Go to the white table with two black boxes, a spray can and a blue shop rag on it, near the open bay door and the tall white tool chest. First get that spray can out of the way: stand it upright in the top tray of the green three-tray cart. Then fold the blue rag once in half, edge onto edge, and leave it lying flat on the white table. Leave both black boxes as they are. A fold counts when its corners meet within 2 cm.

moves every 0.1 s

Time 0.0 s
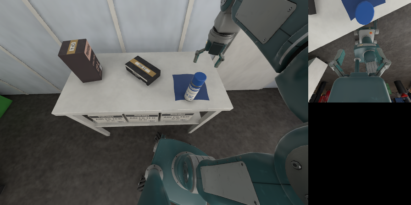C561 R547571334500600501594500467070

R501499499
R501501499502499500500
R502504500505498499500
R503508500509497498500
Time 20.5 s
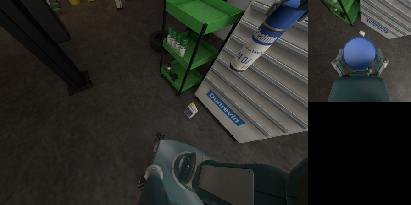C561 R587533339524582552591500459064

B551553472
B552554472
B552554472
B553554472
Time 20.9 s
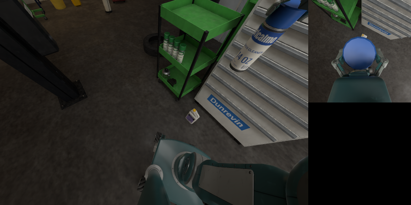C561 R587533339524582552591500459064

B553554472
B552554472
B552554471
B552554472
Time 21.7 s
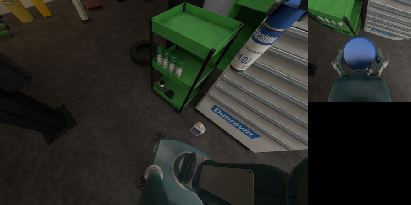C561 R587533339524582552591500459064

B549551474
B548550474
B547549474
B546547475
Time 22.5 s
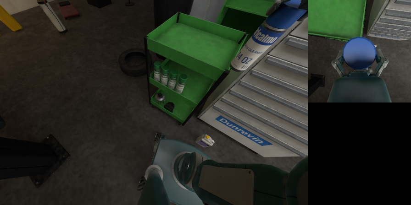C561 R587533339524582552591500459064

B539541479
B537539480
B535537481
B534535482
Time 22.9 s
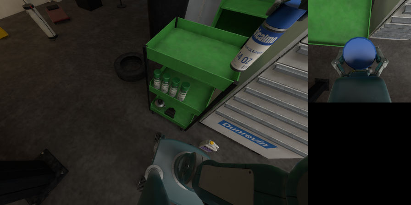C561 R587533339524582552591500459064

B532534483
B530532483
B528530484
B526527486
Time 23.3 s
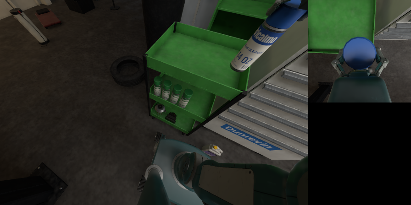C561 R587533339524582552591500458064

B524525487
B521523488
B519521490
B517518491
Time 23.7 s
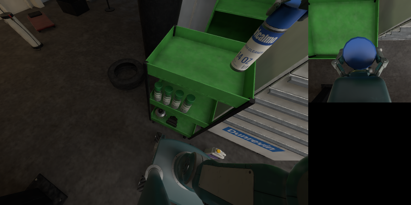C561 R587533339524582552591500459064

B515516492
B513514493
B510511494
B508508495
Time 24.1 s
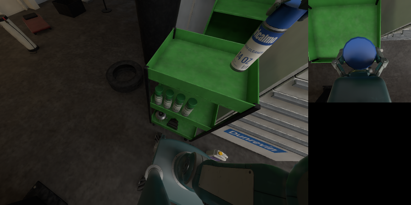C561 R587533339524582552591500458064

B506506497
B504504498
hold
hold
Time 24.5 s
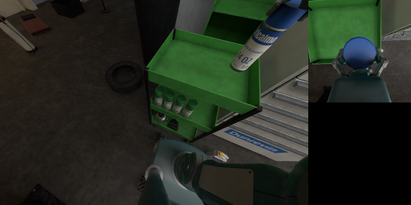C561 R587533339524582552591500458064

hold
hold
hold
R494500503500498500500
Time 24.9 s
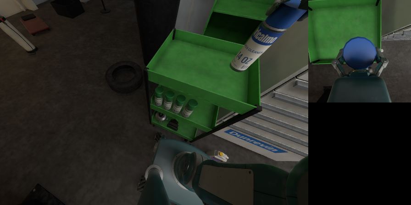C561 R587533339524582552591500459064

R487505509500496500500
R482515513500495500500
R482524514500495500500
R487532509
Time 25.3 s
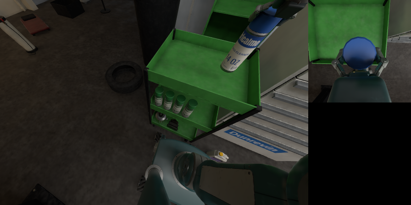C561 R580540345521582554594500465064

R494536503
R498538499
R500537498500499500500
R500529497
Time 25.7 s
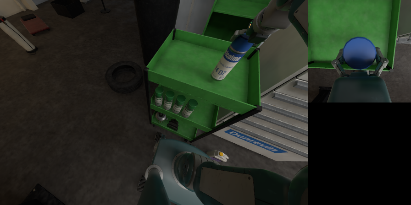C561 R579557346520582554594500466064

R500519497
R500512498
R500509498
R500507498
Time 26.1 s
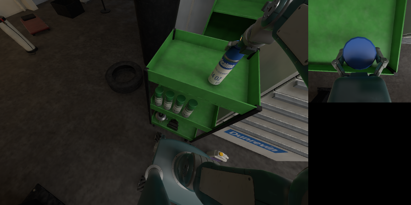C561 R579565346520582554594500466064

R501506498
R501503498
hold
hold
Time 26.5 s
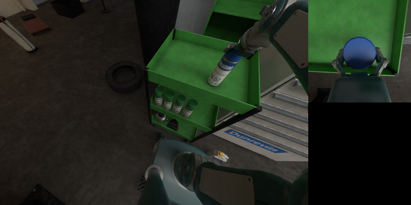C561 R579567346520581555594500466064

R500502499499500500510
hold
hold
hold
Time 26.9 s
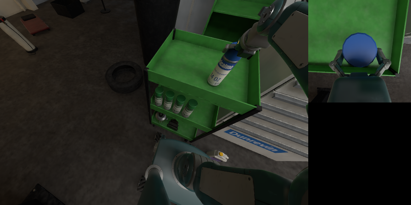C561 R579568346520582554594500466070

R500495496
R498489491
R495482484
R493476478
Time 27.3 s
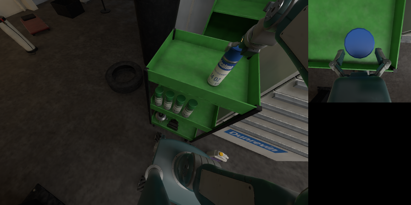C561 R577562341520582554594500466070

R490476471499502501500
R487482464497506502500
R486489459495509502500
R486494454494512503500
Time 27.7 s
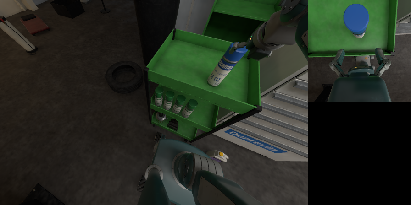C561 R571556325523585548590500457070

R493499454493514504495
R506505459494515505500
R521510466495516505488
R534513473495516505500
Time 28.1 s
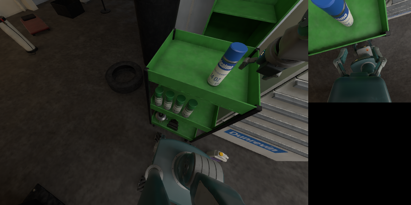C561 R576559309526590536578502438056

R541515477495517506489
R543517479496517506500
R543517479496517505490
R543517479496517505500
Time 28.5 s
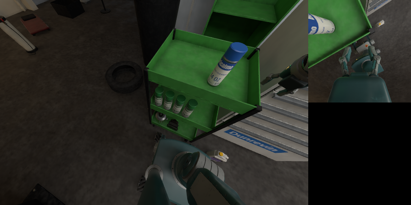C561 R594566300525594524560504420040

R544517479496517505490
R544517479496517505500
R543517479496517505490
R543516479496517504500
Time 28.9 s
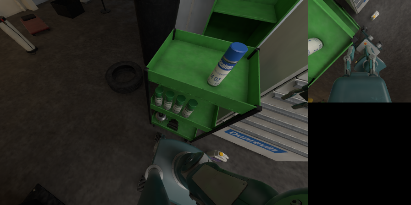C561 R612574291522597512538503407024

R542516479497516504491
R539516480497515504500
R533513484497513504496
R524509488498509503500
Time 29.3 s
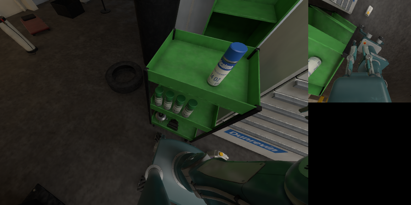C561 R628580284517598504518501402014

R514505492498505501500
R506501496499503500500
hold
hold
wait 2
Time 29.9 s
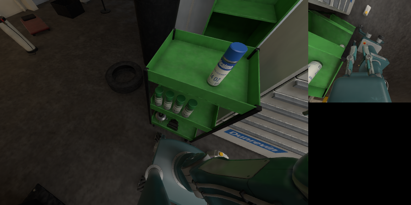C561 R630581283517598503514500401014

R499499500
hold
R499499500
hold
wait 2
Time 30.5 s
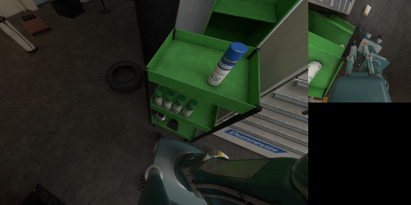C561 R630581283517598503514500401014

B499499500
B497496498
B493492496
B489488495
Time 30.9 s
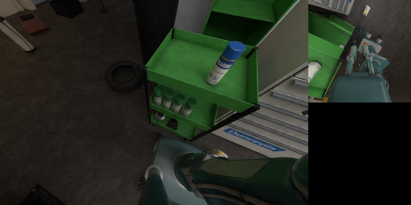C561 R630581283517598503514500401014

B485484493
B481480491
B477476490
B474472488
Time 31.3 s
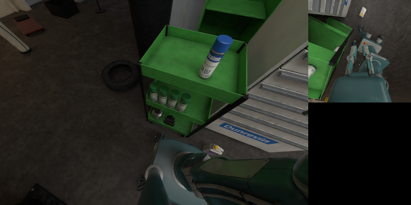C561 R630581283517598503514500401014

B471469486
B468467485
B465464484
B462461483
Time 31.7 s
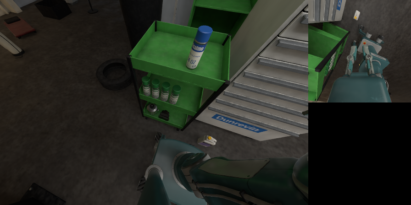C561 R630581283517598503514500401014

B459458481
B457455480
R501499499 B456453479
B454452479
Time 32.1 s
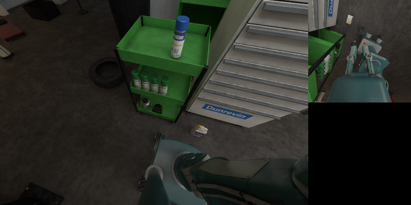C561 R630581283517598503514500401014

B452451478
B451450477
B450448477
B449447477
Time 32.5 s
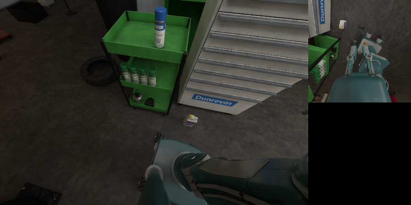C561 R630581283517598503514500401014

B449447477
B450448477
B450449477
B450449477
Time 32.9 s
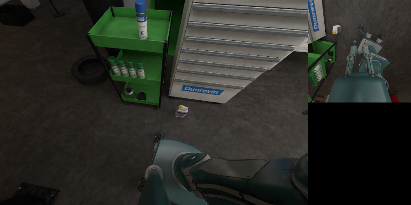C561 R630581283517598503514500401014

B451449477
B453451478
B454452478
B456454479
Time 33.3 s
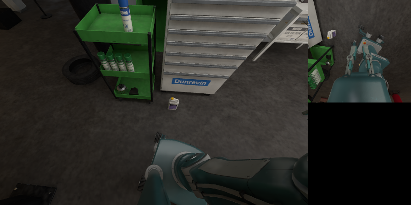C561 R630581283517599503514500401014

B458457481
B461459482
B463462483
B466464484
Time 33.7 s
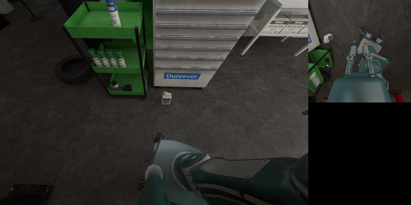C561 R630581283517599503514500401014

B469467485
B472471487
B475474489
B479478490
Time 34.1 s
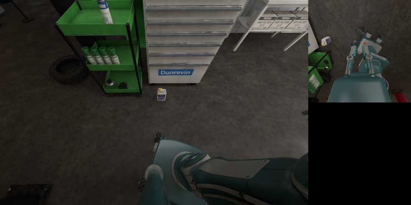C561 R630581283517599503514500401014

B483482492
B487486494
B490489495
B494493497
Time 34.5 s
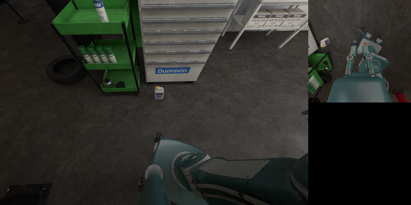C561 R630581283517599503514500401014

hold
B501499500
B504498500
B508495499
